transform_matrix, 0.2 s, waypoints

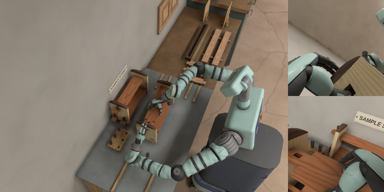R 573 156 980, -1 48 -88, 100 3 0, 45, tips 11 0 105, 11 78 105, 5 38 53. L 567 289 1009, 3 -100 4, 1 -4 -100, 50, tips 13 -9 104, 18 -70 105, 3 -71 105. Base. Camera 209 999 2363, 27 -54 -80, -91 -42 -3
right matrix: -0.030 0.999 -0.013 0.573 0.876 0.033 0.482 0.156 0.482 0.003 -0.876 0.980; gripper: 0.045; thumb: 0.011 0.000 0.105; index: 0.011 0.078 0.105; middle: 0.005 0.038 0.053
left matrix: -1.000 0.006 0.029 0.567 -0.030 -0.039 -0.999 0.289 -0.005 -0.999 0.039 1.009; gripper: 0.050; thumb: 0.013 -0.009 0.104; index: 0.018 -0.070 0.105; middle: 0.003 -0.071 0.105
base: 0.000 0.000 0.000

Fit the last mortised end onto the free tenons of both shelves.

right matrix: -0.032 0.999 -0.014 0.572 0.875 0.035 0.483 0.156 0.483 0.003 -0.876 0.980; gripper: 0.030; thumb: 0.015 0.039 0.100; index: 0.015 0.040 0.100; middle: 0.005 0.037 0.053
left matrix: -1.000 0.006 0.030 0.567 -0.030 -0.041 -0.999 0.292 -0.004 -0.999 0.041 1.008; gripper: 0.051; thumb: 0.013 -0.005 0.104; middle: 0.003 -0.069 0.105
